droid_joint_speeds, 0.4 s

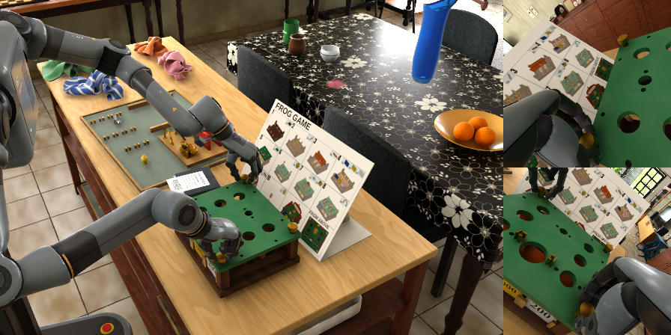R joints -7 52 -18 120 34 -55 20, 495 -295 132, -1 0 -100, 96 27 -1, 17, tips 17 30 123, 25 63 124, 6 64 125, -13 41 57. L joints 57 33 -77 85 37 -46 49, 633 -10 129, 0 1 -100, -87 49 1, 17, tips 18 -31 123, 25 -65 124, 6 -64 124, -13 -42 57. Torso joints 767. Base. Camera 326 -1125 983, 23 78 -58, 96 -29 -1

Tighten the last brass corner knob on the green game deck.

[-0.01, -0.26, -0.04, 0.02, -0.54, -0.28, 0.58, 0.98, -0.002, -0.005, 0.003, 0.000, 0.001, 0.004, 0.000, 0.002, -0.001, 0.000, 0.005, -0.002, 0.35, 0.04, -0.13, -0.29, 1.80, 0.38, -2.36, 0.99, 0.002, -0.030, -0.013, 0.000, 0.019, -0.005, 0.000, 0.017, -0.008, 0.000, -0.005, -0.002, 0.000, 0.000, 0.000, 0.000]
